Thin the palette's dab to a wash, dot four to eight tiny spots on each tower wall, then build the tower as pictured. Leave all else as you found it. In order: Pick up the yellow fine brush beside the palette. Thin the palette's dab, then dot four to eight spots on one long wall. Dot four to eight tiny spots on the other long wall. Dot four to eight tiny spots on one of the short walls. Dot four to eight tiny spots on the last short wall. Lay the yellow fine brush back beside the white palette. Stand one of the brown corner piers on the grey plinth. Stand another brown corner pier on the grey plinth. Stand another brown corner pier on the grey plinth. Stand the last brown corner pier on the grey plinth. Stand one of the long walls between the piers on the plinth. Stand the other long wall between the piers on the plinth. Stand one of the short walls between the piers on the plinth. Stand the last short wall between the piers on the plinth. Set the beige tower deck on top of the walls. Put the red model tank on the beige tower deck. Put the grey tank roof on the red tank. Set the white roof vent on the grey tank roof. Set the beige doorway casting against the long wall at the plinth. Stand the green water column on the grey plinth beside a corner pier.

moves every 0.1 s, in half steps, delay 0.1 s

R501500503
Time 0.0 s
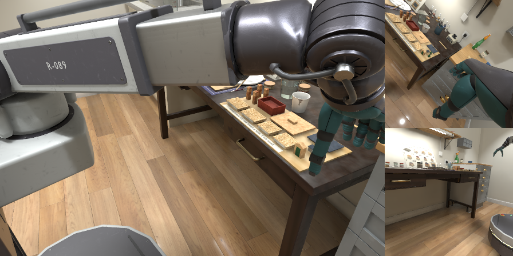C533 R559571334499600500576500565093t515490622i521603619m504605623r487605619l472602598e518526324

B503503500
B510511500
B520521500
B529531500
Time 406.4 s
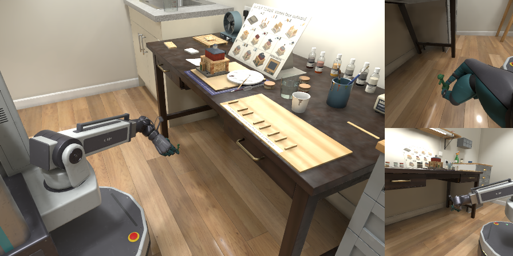C533 R476726536559576527539502408000t515534622i517560622m507533570r492529565l483531557e424681525

R500458500t501510497i501491498m500500503r500501500l501500503e498458499
R500456500t501511496i501489497m500500501r500501499l500500501e498456499
R502454501t501512496i502487497m500500499r499500498e500454500
R503452499t501511496i501489497m500500498e500452500
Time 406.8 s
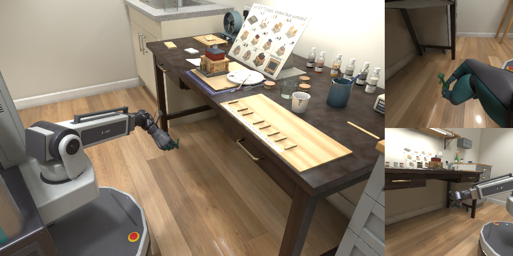C533 R476716537559576527539502408000t515535622i516560622m507533573r492529566l483531558e424672526

R503454499m500500498l501500500e501454498
R500456500t501509497i501493498r500500498e498456499
R500456500t501508497i501494498e498456499
R502454501t501506498i501496499m500500502r500501500l501500502e498454499
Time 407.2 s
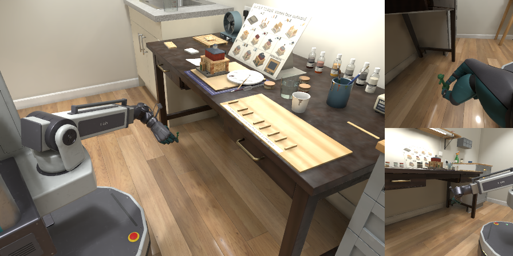C533 R476706537559576527539502408000t515534622i516560622m507533571r492529565l483530557e424662526

R503452499t501505498i500497499m500500504r500500502l501501504e500452500
R503456499t501505499i500498500m500501506r500500504l501501505e498456499
R500462500t501504499m500501506r499500504l500501506e498462499
R500470500t501507498i501496499e500468500
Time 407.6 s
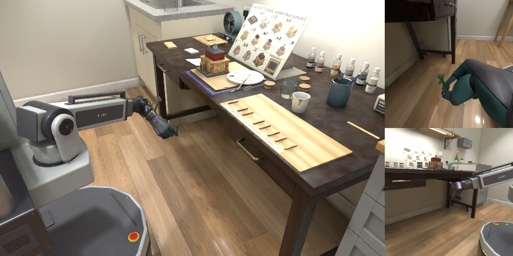C533 R476697536559576527539502408000t515534622i516560622m507533574r492529568l483531560e424652526

R502478501i501494499l501500502e500478500
R503486499t501509497i501493498m500500499r500500498l501500500
Rt501512496i501489497m500499497r500500496l501500498e500492500
Ri502488497m500499496r500499496l501500497
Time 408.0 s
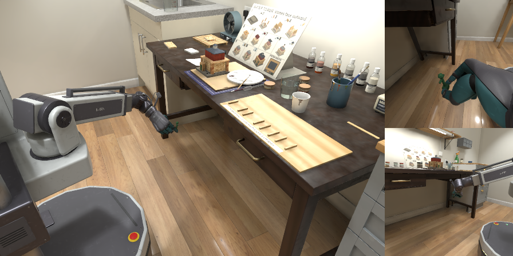C533 R476692537559576527539502408000t515535622i516561622m507534578r491530571l483531563e424647526

R502498501t501513495i502488497m500499496r500499496l501500497
Rm500499496r500500496l501500497
Rt501511496i501490497m500500496r500500496
Rt502510497i501492498
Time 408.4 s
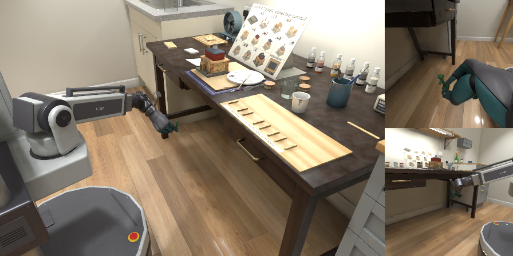C533 R476692537559576527539502408000t515535622i516559622m507532573r492529567l483531559e424647526

R500498500t502507498i501496499m500501500l501500501
R500494500t501505498i500497499m500500503r500501500l501500503e498494499
R503486499t501505498i500498499m500500505r500501503l501500505
R503478499t500504499m500501506r499501504l500500506e500478500
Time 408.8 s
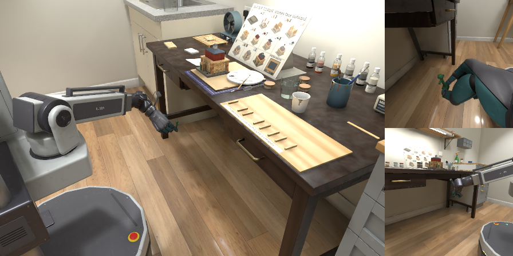C533 R476691537559576527539502408000t515534622i516560622m507533572r492529565l483531558e424646526

R502470501t501506498i501496499m500501506r499500504e498470499
R500460500t501509497i501493498m500501502r500500501e498460499
R500456500t501510497i501491498m500500498r500500497l501500499e498456499
R503450499t501512496i502488497m500499496r500499496l501500497e498452499
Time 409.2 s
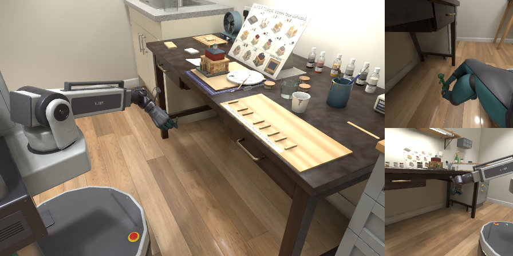C533 R476685537559576527539502408000t515535622i516561622m507534578r492530571l482531563e424640526

R503446499t501512496m500499496r500499496e501448498
R503448499i502487497m500499496r500499496l501500497e498450499
R502452501t501510496i501490497m500500496r500500496e498454499
R502456501t501509497i501492498e498456499
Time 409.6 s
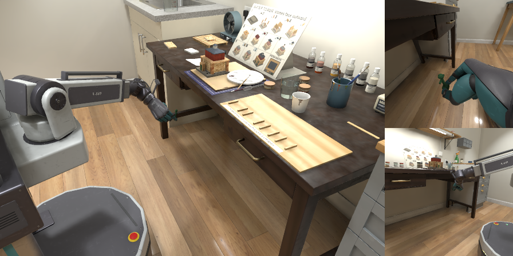C533 R476674536559576527539502408000t515535622i517560622m507533574r492529567l483530559e424629525

R500454500t501509497i501494499e498454499
R501452498t501507498i500496499m500500501l501501501e498452499
R503456499t501506498i500497499m500500503r499501501l501501503e498458499
R502464501m500500504r499501502l501500504e500464500
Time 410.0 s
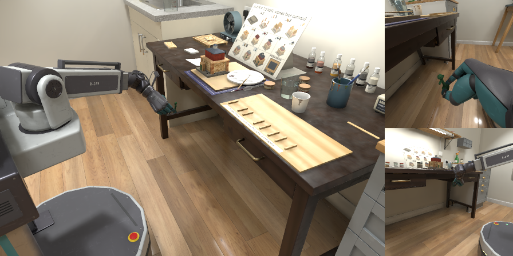C533 R476664536559576527539502408000t515534622i516560622m507533571r492529565l483531558e424619525

R502462501i500497499m500501505r499501503l500500504e500462500
R502456501r500500502l500500504e498456499
R503452499i501496499e498454499
R503458499t501507498i501494499r500500499e498458499
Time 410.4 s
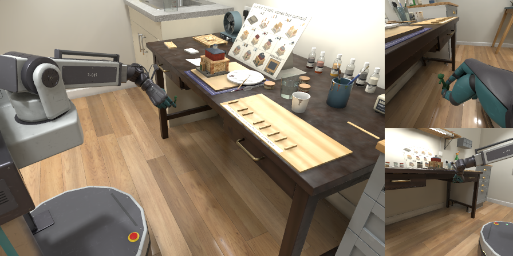C533 R476655537559576527539502408000t515534622i516560622m507533576r492530569l482531561e424611526

R503460499t501508497i501492498m500499499r500500498l501500500e498460499
R502454501t501511496i501490497m500499497r500500496l501500498e498456499
R500456500i502488497m500499496l501500497e498456499
R501456498t502512496m500499496r500499496l501500497e498456499
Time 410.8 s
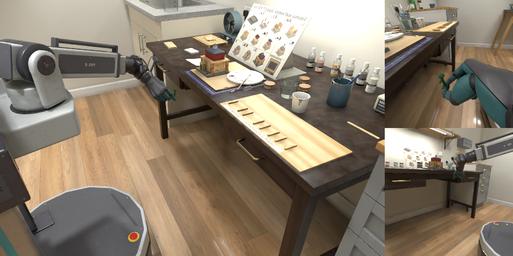C533 R476646537559576527539502408000t515535622i516560622m507533576r492530569l483531561e424602526

R503462499i502488497m500500496r500500496l501500498e501462498
R503460499l501500498e500460500
R502460501t501512496i501491498m500500498r500500497e498462499
R502460501t501509497i501494498e500460500
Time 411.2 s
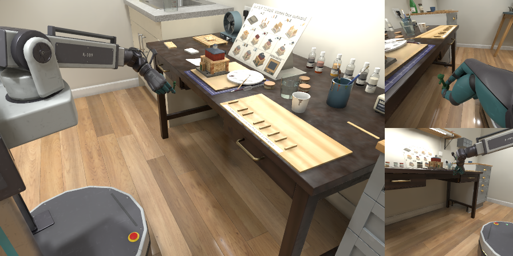C533 R476637536559576527539502408000t515534622i517559622m507533571r492529565l483531558e424593525

R502456501t501508498i501495499m500500501r499500499l501500501e500456500
R503454499t501507498i500496499m500500502r499500500l501500502e500454500
R503460499i500496499m500500504r499500502l501500504e498460499
R503458499t501505498i500497499m500501505r499501503l501501505e500458500
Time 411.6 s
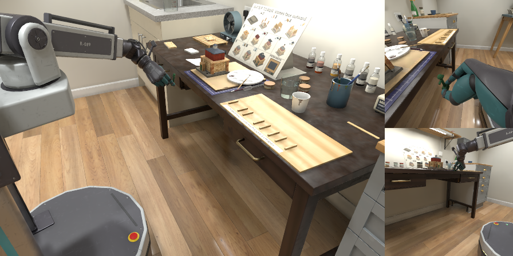C533 R476628537559576527539502408000t515534622i517560622m507533571r492529564l483531557e424584526

R502460501i501498499m500501505r500501504l501501505e498460499
R502460501i500498500m500501505r500501503l500501505e498460499
R503458499t501507498i501496499r500500502e501458498
R503458499t501509497i501492498m500500501r500500499l501500501e499458497
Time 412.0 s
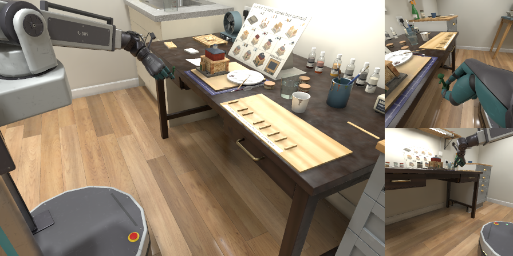C533 R476620537559576527539502408000t515534622i516561622m507533577r492530570l483531562e424575526

R503464499t501512496i502488497m500499496r500499496l501500498e498464499
R502472501t501512496i502487497l501500496e500472500
R502482501m500499496r500499496l501500496e500482500
R503490499i501489497m500499496r500500496l501500497
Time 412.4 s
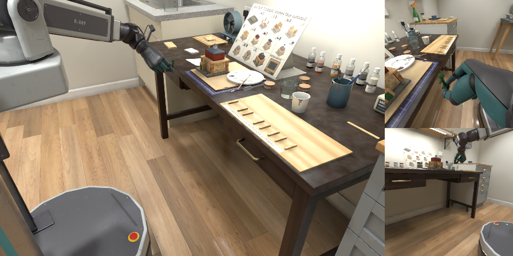C533 R476612537559576527539502408000t515535622i517560622m507533576r492529568l483531561e424568526

Rt501509497i500493498r499500496l501500498
Rt501507498i500496499m500500498l501500500
R502498501t501506498i500497499m500501501r499500500l501500502
Rt501505498i500498499m500501504r500500502l501500504
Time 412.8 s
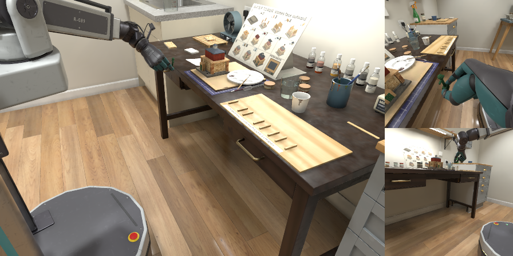C533 R476611536559576527539502408000t515534622i516559622m507532572r492529565l483531558e424566526

Rt501504499i500498500m500501506r500501504l501500505
Rt501505499m500501506r500501504l501501505
Rt501508498i501494499m500501503
Rt501509497i501492498m500500499r499500498l501500500
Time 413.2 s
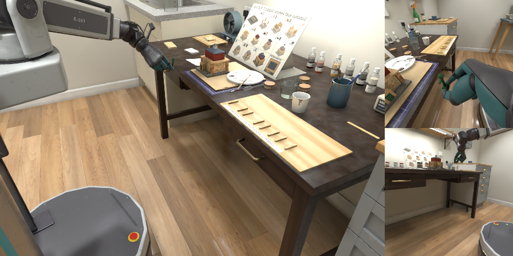C533 R476611537559576527539502408000t515534622i516561622m507533577r492530569l483531562e424566526

Ri501493498m500499496r500499496l501500498
Rt501507497
Rt500509497i501492498r500500497
Rt501512496i502488497m500500497r500500497l501500499
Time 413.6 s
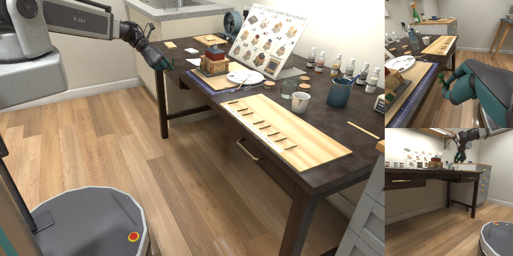C533 R476611537559576527539502408000t515535622i516561622m507533575r492529568l483531561e424566526

Ri502487497m500500497r499500496l501500498
Rm500500497
Rm500500497r499500496l500500498
Rt501510496i501492498r500500497
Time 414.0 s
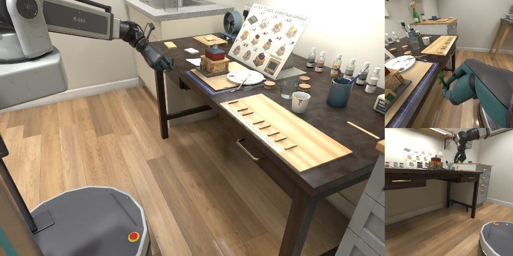C533 R476611537559576527539502408000t515535622i516559622m507533572r492529566l483531558e424566526

Rt501508497i500495499m500500499r500500498l501500500
Rt501506498i500497500m500500502r500501500l501500502
Rt501505498i500498499m500500505r500500503l501500504
Ri500498500m500501506r499500504l501500506
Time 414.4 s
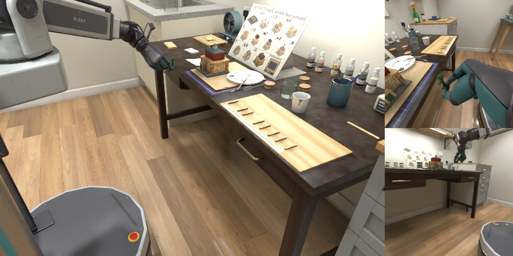C533 R476611537559576527539502408000t515534622i516560622m507533571r492529564l483531557e424566526

Rm500501506r499500505l501500506
Rt501508498i501494499
Rt502511497i502490498m499500500r500500498l501501500
Rt502512496i502489497m500499496r500499496l501500498
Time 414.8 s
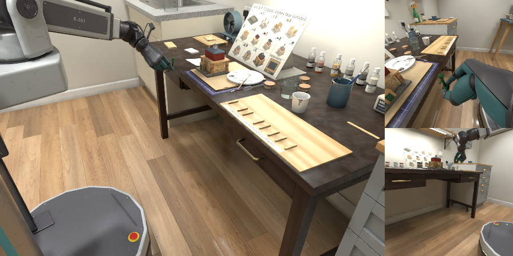C533 R476611537559576527539502408000t515535622i516561622m507534578r492529571l483530563e424566526

Rt501511496i501491497l501500497
Rt501508497i500493498m500499496r500499496l501500497
Rt501509497i501492498r500500497
Rt502512496i502488497m500500497r500500497
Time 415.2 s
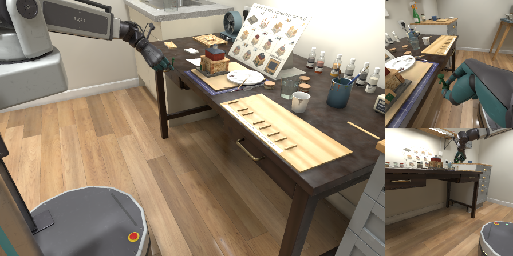C533 R476611537559576527539502408000t515535622i516561622m507533574r492529567l483530560e424566526

Ri502487497r500500497l501500499
Rm500500498
Ri502488497
Rt501510496i501492498m500500499
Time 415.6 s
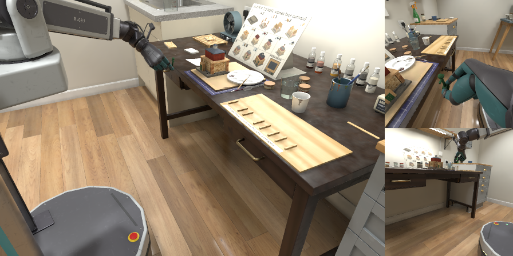C533 R476611537559576527539502408000t515535622i516559622m507533571r492528565l483530557e424566526

Rt501508497i501495499r499501499
Rt501506498i500497499m500500502r499501500l501501502
Rt501505499i500498500m500500505r499501502l501501504
Rm500501507r500501504l501501505
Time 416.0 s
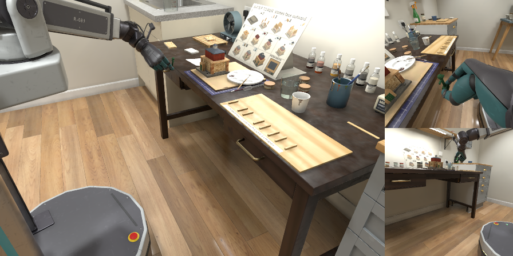C533 R476611537559576527539502408000t515534622i516560622m507533571r492529565l483531557e424566526

Rm500501506r500501504l500500505
Rt501506498i501496499l500500504
hold
Ri501495499
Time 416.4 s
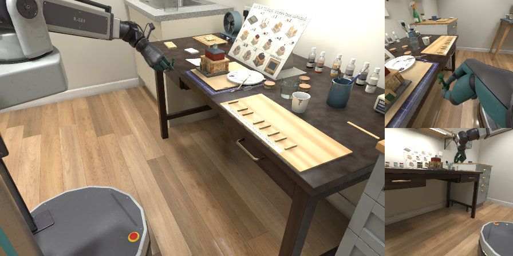C533 R476611537559576527539502408000t515534622i516561622m507533578r492530570l482531563e424566526

Rt501510497i501490498m500500499r500499498l501500500
Rt501512495i502487496m500499496r500499496l501500498
Ri502487497l501500496
Rt501511496i501490497m500499496r500499496
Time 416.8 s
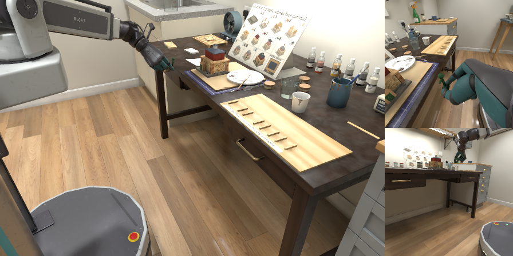C533 R476611537559576527539502408000t515535622i516560622m507533577r492530570l483531562e424566526

Rt501512496i501489497m500500496r500500496l501500497
Rt501511496i501490497r500500496
Rt501509497i501492498m500500497
Rm500500499
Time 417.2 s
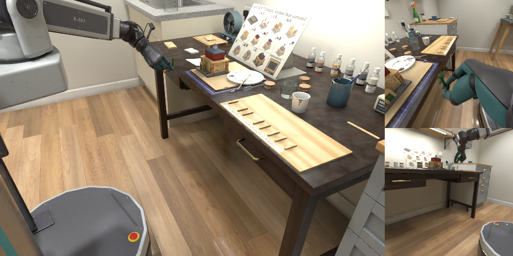C533 R476611537559576527539502408000t515535622i516560622m507533572r492529565l483531558e424566526

Rt502512496i502489497
Ri502488497
Ri502487497m500500499
hold
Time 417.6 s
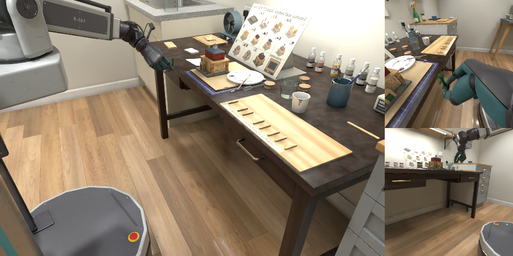C533 R476611537559576527539502408000t515535622i516560622m507533571r493529564l483531557e424566526

Rt501511496i501491497l501500500
R503500499t501508497i500495499
Rt501507498i500497499m500500502l501500502
Rt501506498i500498499m500500504r499501502l501500504
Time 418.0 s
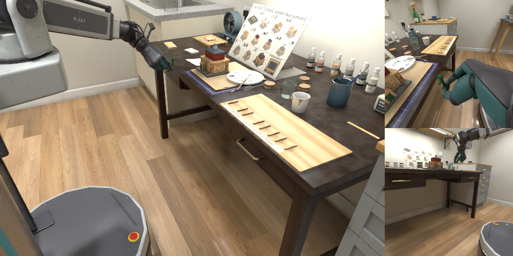C533 R476611537559576527539502408000t515534622i516559622m507533570r493529564l483531557e424566526

Rm500501506r499501504l500500505
Rt501509497i501491498
Rt501512496i502487497m500500501r500500499l501500501
Ri502486497m500499497r500500496l501500498
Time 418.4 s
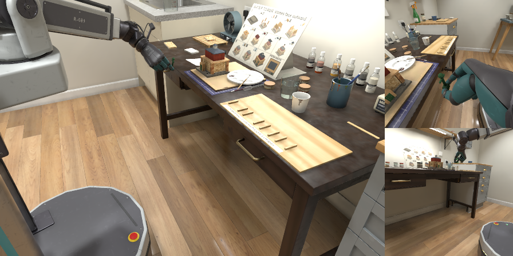C533 R476611537559576527539502408000t515535622i516561622m507533575r492530568l483530561e424566526

Rm500499496
Rt502511496i502490497m500500496r500500496l501500498
Rt502509497i501494499
Rt501507497i500497499m500500501l501501500
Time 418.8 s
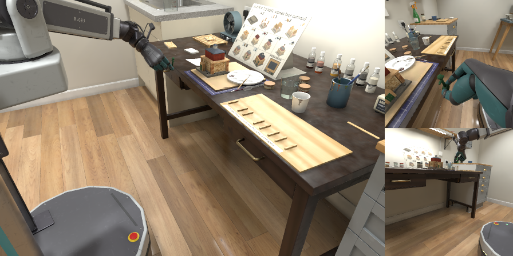C533 R476611537559576527539502408000t515534622i516559622m507533572r492530565l483530558e424566526

Rt501506498i500498499m500500503r499500501l501501503
Rt501505498m500500505r499500503l501501504
Rm500501505r499500504l500500505
Rt501507498i501494499
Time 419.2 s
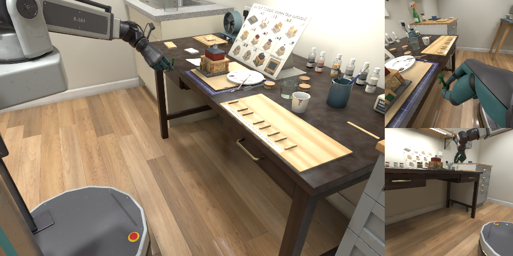C533 R476611537559576527539502408000t515534622i516561622m507533574r492530567l483531560e424566526

Rt501510497i501492498m499500500r500500499l501500501
R510502502501500498500t501511497i501491498m500499496r500500496l501500498
R521504507502500496500l501500497
R540508514505498493500m500499496r500500496l501500497
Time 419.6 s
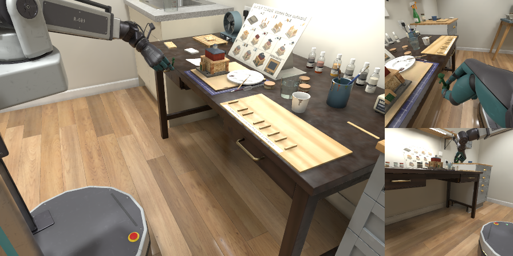C533 R477611537560576527539502408000t515535622i516561622m506533576r492530568l483531561e424566526

R559512525508498490500t501509497i501492498m500500497r500500496
R576516532509498489500t501507498i501495499m500500499r500500498l501500500
R585518536510498487500t500506498i500496499m500501502r500500501l501500503
R585518536510498487500t500505498i500497499m500501505r499500503l501501504
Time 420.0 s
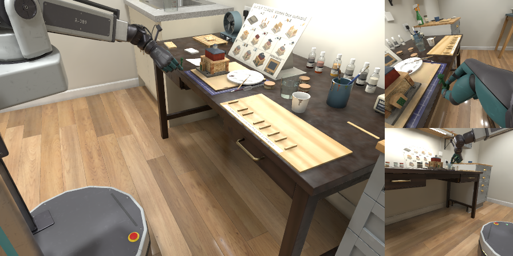C533 R488613542564571531540503409000t515535622i516560622m507532572r492529565l483531558e432571529

R581518534510498487500t500504499i500498500m500501506r499500504l501501505
R574518531508500490500m500501506r499500504l500501505
R565516527505500493500t501505498i501496499
R555514523t501507498i501495499
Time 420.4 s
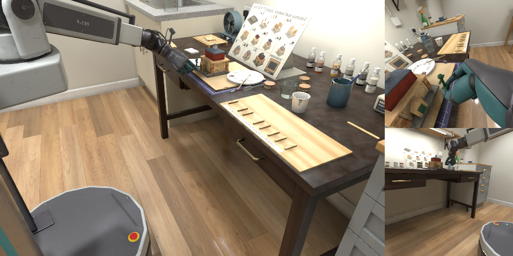C533 R505617549569563536542506409000t515534622i516561622m507533578r492530570l483531562e444577535

R544512519i501494499m500500499r500500498l501500500
R533508514t501510496i501489497m500499497r500500497l501500499
R523506507t502512496i502487497m500499496r500499496l502500496
R514504504t501511496i501489497m500499496r500499496
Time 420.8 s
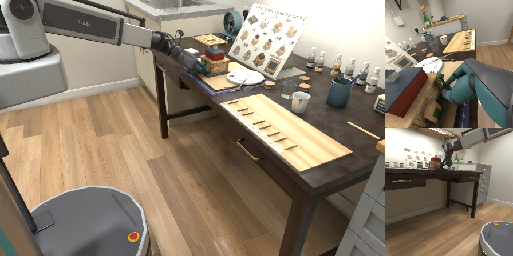C533 R514619553570562536542506409000t515535622i516561622m507534578r492530571l482531563e453580540

Rt501510496m500499496r500499496l501500496
R502500501t501509497i501493498m500499496r500500496
Rt501507498i501495499m500500498l501500500
Rt501506498i500497499m500501501r500501499l501500502
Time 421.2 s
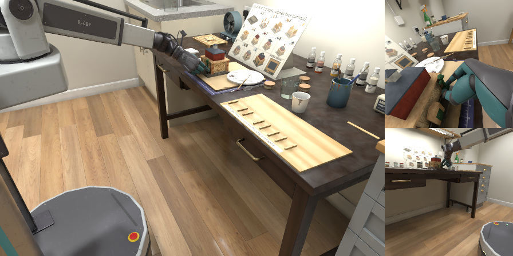C533 R516620554570561536542506409000t515534622i516559622m507532573r492529567l483531558e454581540

Rt501505499i500498500m500501504r500501502l501500504
Rt501504499i500498500m500501505r500501503l500500505
Rt501505499m500501505r500501503l500500505
Rt501506498i501496499
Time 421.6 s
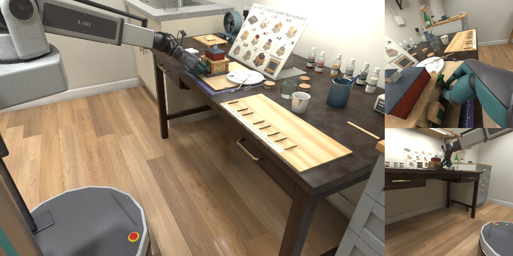C533 R516619554570561536542506409000t515534622i516560622m507533576r492530569l483531561e454581540

Rt501507498
Ri501494499
Rt501510496i501490497m500499498r499499497l501500499
Rt501512495i502487496m500499496r500499496l501500497
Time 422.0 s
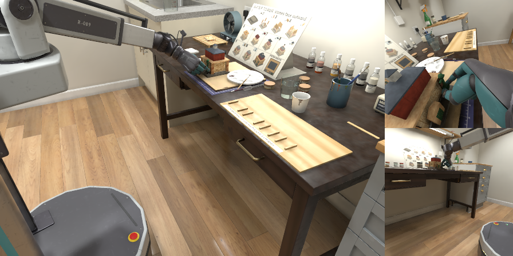C533 R516619554570561536542506409000t515535622i516561622m507534579r492530571l483531564e454581540

Rm500499496l501500497
Ri502488497m500499496r500499496l501500497
Rt501513496m500499496r500500496l501500497
Rm500499496r500500496
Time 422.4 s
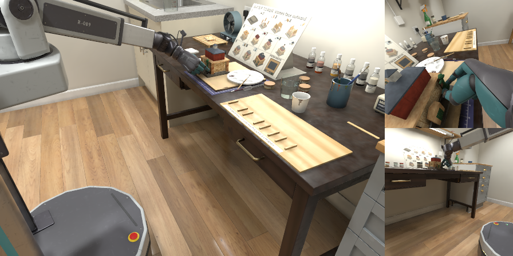C533 R516619554570561536542506409000t515535622i517560622m507533575r492529568l483530560e454581540

hold
Rt502510496i501490497m500500498r499500497
Rt502508497i501492498r499500498
R502502501498500499500t502506498i501494499m500501501r499500500l501501502
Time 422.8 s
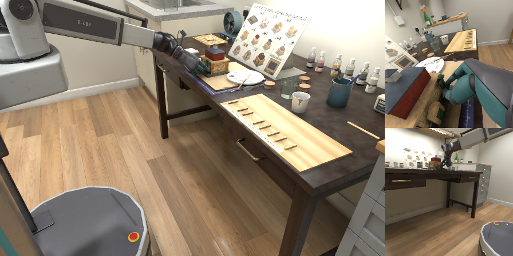C533 R516619554570561536542506409000t514535622i516560622m507532571r492529564l483530557e454581540

R501506503496500498500t501508497i501492498m500501503r500501501l501501503
R501512503496500498500t502512496i502488497m500500502r500501500l501500502
R499516502496500498500m500500499r500500498l501500500
R500516500t501511496
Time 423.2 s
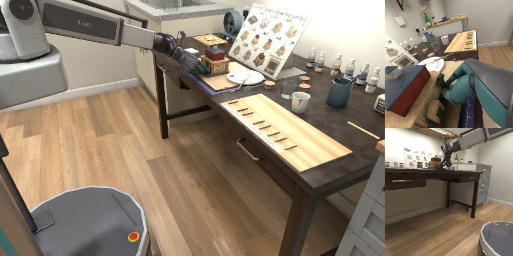C533 R516621554571562535542504409000t515535622i516560622m507533573r492530566l483531559e454582541

R502512501t501509497i501492498m500500498
R503508499t501507498i500495499m500500501
R503504499t501506498i500496499m500500503r499500500l501500502
Rt500505498i500497499m500500505r499500503l501500504
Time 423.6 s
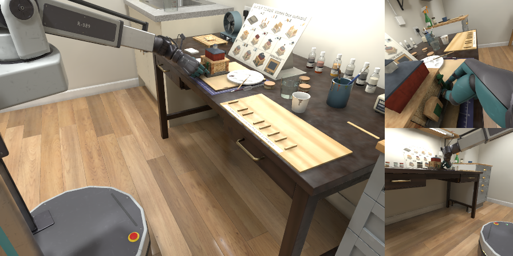C533 R515623555571561535542503409000t516535622i517560622m507533571r492529565l483531558e454585542

Rt499504499i500498500m500501505r499500504l500500506
Rm500501505r499501504
Rt500507498i501494499m500501503
Rt500509497i501491498m500500499r500500498l501501500
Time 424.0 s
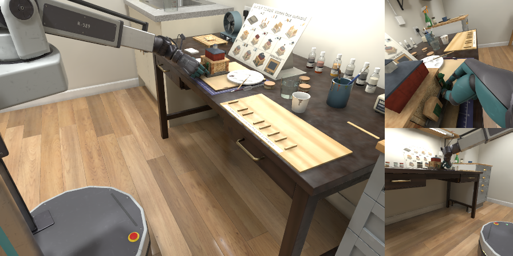C533 R515623555571561535542503409000t516534622i516561622m507533577r492529570l482530562e454585542

Rm500499496r500499496l501500498
Ri501493498l501500497
Rt499507498i501495499r500500496
Rr500500498l501500500
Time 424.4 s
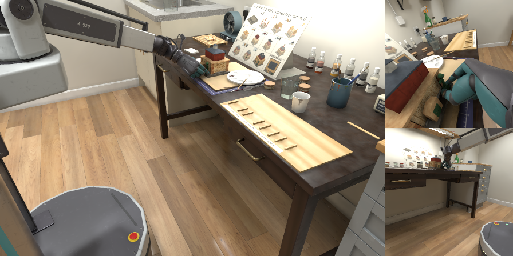C533 R515623555571561535542503409000t516534622i516560622m507533575r492529568l482531561e454585542

Rt499510497i501492498
Rt500511496i502489497m500500499r500500498l501500500
Rt499510497i501491498m500500497r500500497l501501499
Rl501501498
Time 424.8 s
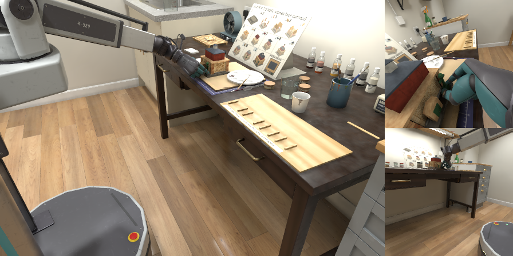C533 R515623555571561535542503409000t516535622i516560622m507533574r492529567l482530560e454585542

Rt500512495i502489497m500500497r500500497
Rt500511496i502491498l501500499
Rt499509497i501492498
Rt499508497i500494498m500500501l501500501
